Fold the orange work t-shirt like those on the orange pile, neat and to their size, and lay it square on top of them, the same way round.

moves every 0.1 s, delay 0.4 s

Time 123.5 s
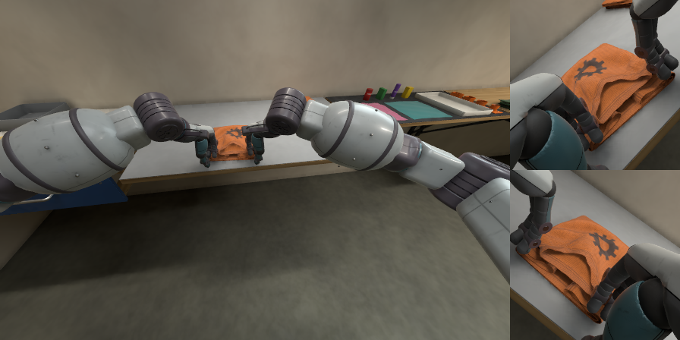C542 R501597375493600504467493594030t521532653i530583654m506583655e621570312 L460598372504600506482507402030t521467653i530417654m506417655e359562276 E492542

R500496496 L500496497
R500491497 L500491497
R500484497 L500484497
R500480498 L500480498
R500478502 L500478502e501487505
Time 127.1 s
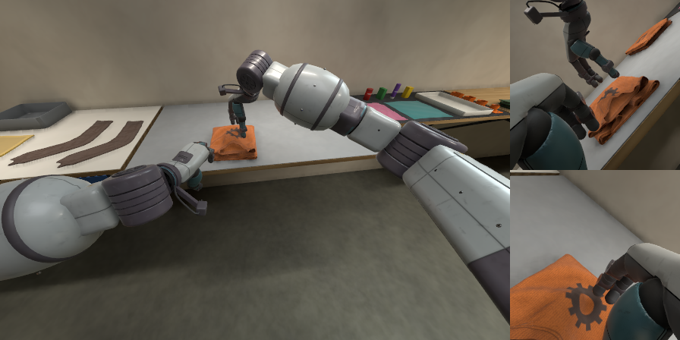C542 R483587411498600502462498592090t521502653i530613655m506613655e593559329 L461592349493585552476549416071t521487653i530397654m506397655e349568259 E492542

R499516503500499499500 L502506493505500502500
R500513501 L502504494504500501500
R500508501 L501503496
R500505500 L500503498502501500500
hold
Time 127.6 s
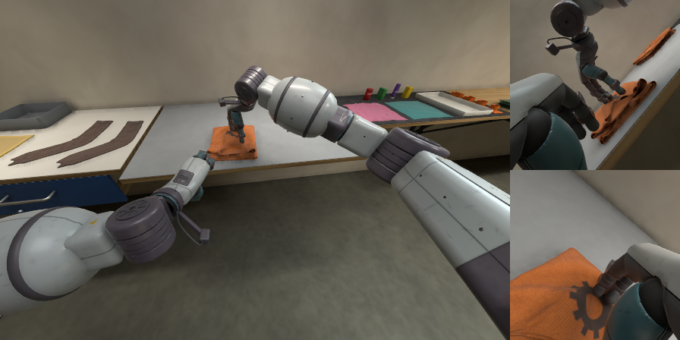C542 R482597416499600502460498592090t521502653i530613655m506613655e588563330 L461596344491577563474560424071t521487653i530397654m506397655e348574254 E492542

hold
hold
R500502501
R500503500
R500503500
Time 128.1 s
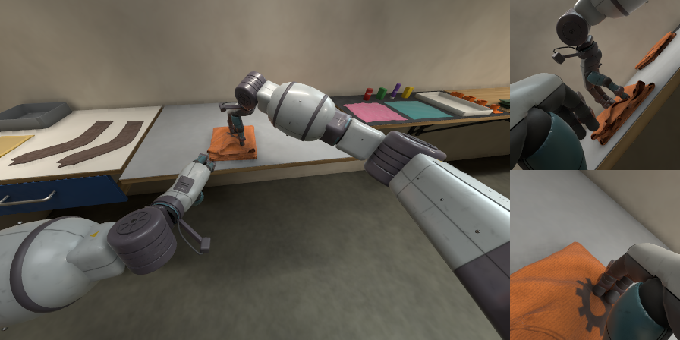C542 R481600416500600502459499591090t521502653i530613655m506613655e588565330 L462597342491574566473562427071t521487653i530397654m506397655e348577252 E492542

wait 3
R500502500
R500503500
hold
hold
Rt501500500
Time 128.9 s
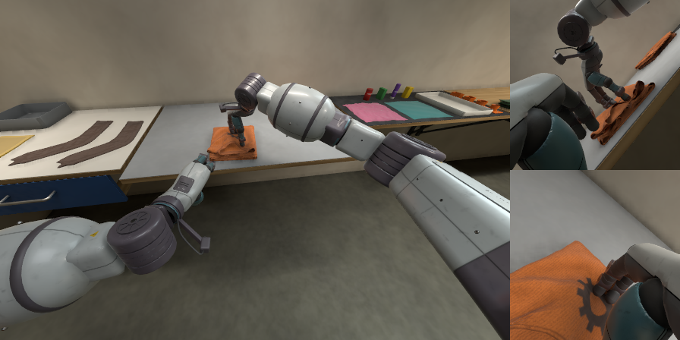C542 R481601416500600502459499591090t521502653i530613655m506613655e588566329 L461597342491574566473562427071t521487653i530397654m506397655e348576252 E492542

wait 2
R500502500m500501499
R500503500t500501500
R500503500
hold
R500502500
Rt500500501m500500501
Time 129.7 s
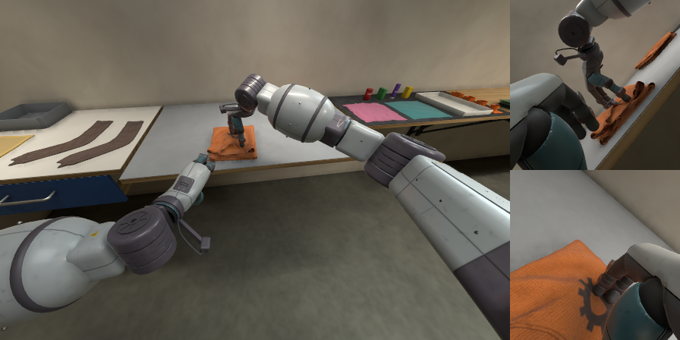C542 R481602416500600502459499591090t522502653i530613655m506613654e588566329 L461597342491574566473562427071t521487653i530397654m506397655e348576252 E492542

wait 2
R500502498
R501502496i500499500
R501502493t500503500i500496500m500498500e507499498
R502502490500499500500t500508500i500493500m500496499
R502502487t501509500i500492500m500495499
R503502485500498500500t501506500m500496500
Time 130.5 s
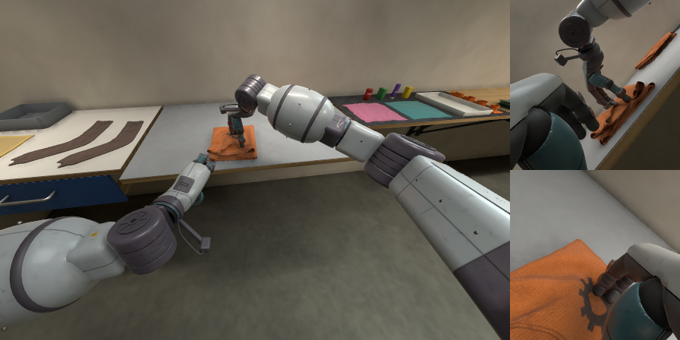C542 R481602416500600501459499591089t521503654i530613655m506614655e588566329 L461597342491574566473562427071t521487653i530397654m506397655e348576252 E492542

R502502484i500495500m500495500
R502502484
R502502484500499500500t500498499m500496500
R503502484500498500500i500498500m500497500
R503502484
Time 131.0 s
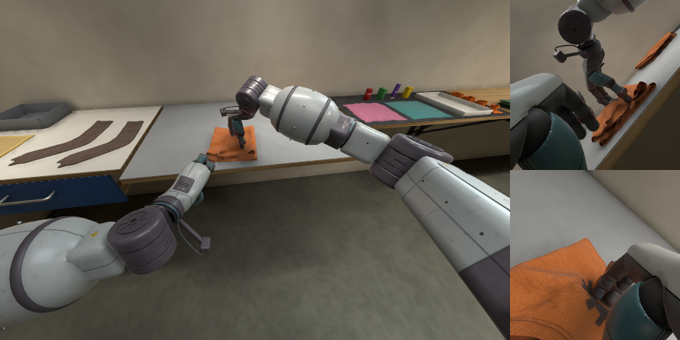C542 R482602411500600502458498591074t521513654i530606654m506609654e592567328 L461597342491574566473562427071t521487653i530397654m506397655e348576252 E492542

R503502483500499500500t500499500i500498500m500497500e511500496
R503502483500499500500i500498500
R503502484500498500500
R502502484
R502502484499498500500t501500500m500498500
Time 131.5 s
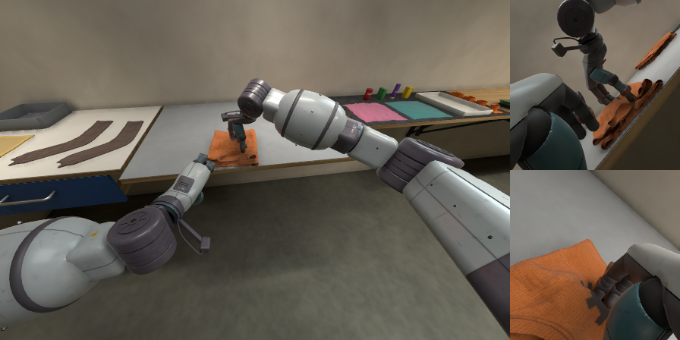C542 R484602402500600502456498590070t521513653i530603654m506604654e597568326 L461597342491574566473562427071t521487653i530397654m506397655e348576252 E492542

R502502485
R502502487
R502502489500499500500i500498500
R501502492
R501502495
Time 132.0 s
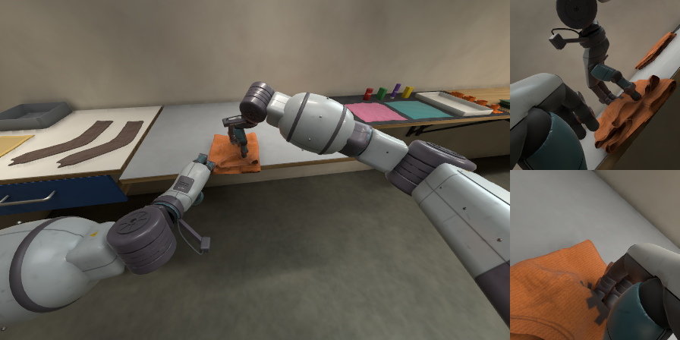C542 R485602395500600502454498589068t521513653i530602654m506603654e601568324 L461597342491574566473562427071t521487653i530397654m506397655e348576252 E492542

R501502497
Rm500499500
hold
hold
hold
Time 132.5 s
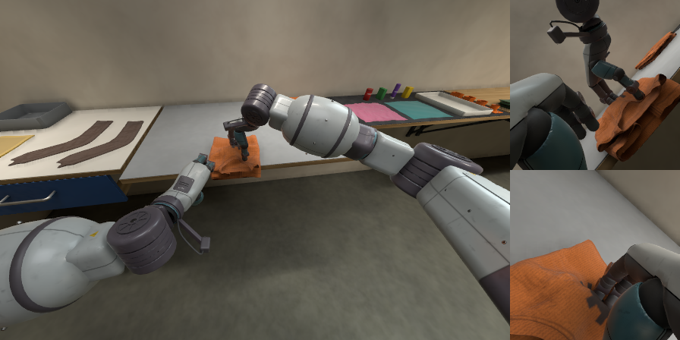C542 R485602390500600502453498588066t521514653i530601654m506602654e603569323 L461597342491574566473562427071t521487653i530397654m506397655e348576252 E492542

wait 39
L500501501
L501502502501500499500t501503500i500496500m500496500
Ri500501500m500501500 L502504505503500497500t501507500i500493500m500493500
Ri500502500m500502500 L502506507504500495500t500510500i500490500m500490500
Ri500503500 L503508510505501494500t500510500i500490500m500490500
Rt500498500 L504509511505501493500i500494500e502508496
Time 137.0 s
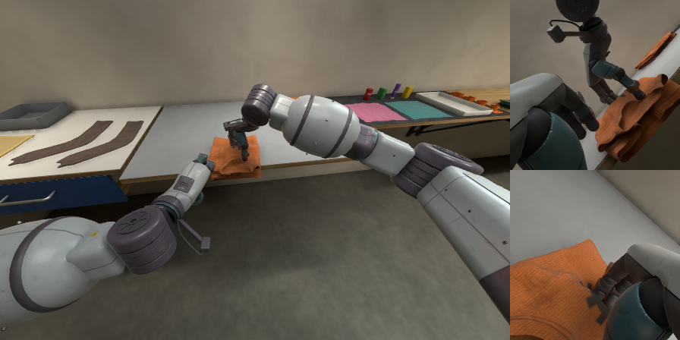C542 R485602390500600502453498588066t521514653i530601654m506601654e603569323 L461597343491574566473562427071t521487653i530397654m506397655e348576252 E492542

L504510514505501493500
R500501500 L504510514505501493500
L504511515506501493500
Rt500498501m500501501 L504510515506501493500
L504510516506501493500
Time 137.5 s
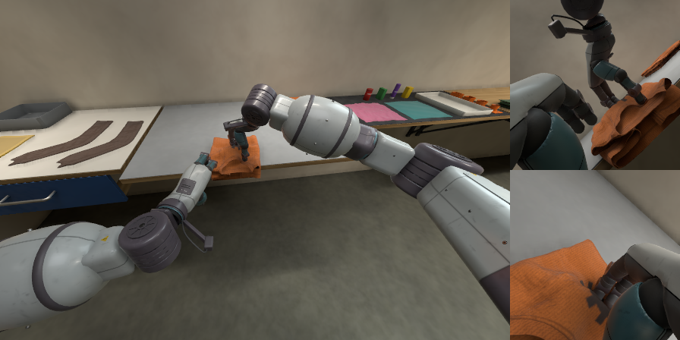C542 R485602390500600502452498588068t521514653i530603654m506603654e604569323 L463600347497570571478569431095t521499653i530384655m506384655e349581250 E492542

Rt501498501 L504509516505501493500
L504507517505501494500e506510503
L503504518504501496500
Rt500501499i500498500m500499499 L503502518503501497500
Rt500505499i500496500m500497499 L503501518
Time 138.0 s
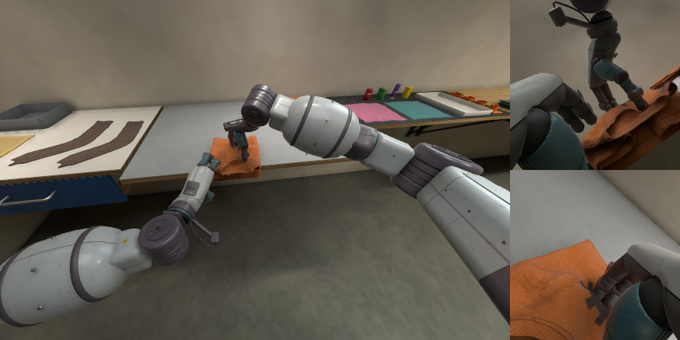C542 R485602390500600502453498588070t521513653i530603654m506604655e603569323 L466605355507563577486578438096t521500653i530384655m506384655e352588249 E492542

Rt500509499i500493500m500496499 L502501518
Rm500496500 L502499517
Rt500505500m500496500 L501499515e504499510
Ri500497500m500497500 L501499511e503498508
Rm500497500 L500500508e502499505
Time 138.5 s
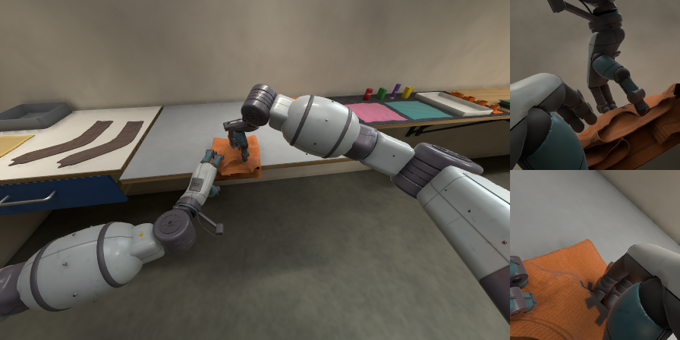C542 R485602390500600502453499588069t521513653i530602654m506603654e603569323 L468607364512558581491582443096t521500653i530384655m506384655e355592252 E492542

Rt500501500 L501499505e502500503
R501502499t500499500i500501500m500501500 Le501500502
R501501498i500502500m500501500 L500498501
R501501497t500495500i500506500m500505500 L500497500
R501501497t500498500i500502500m500501500 L500494501
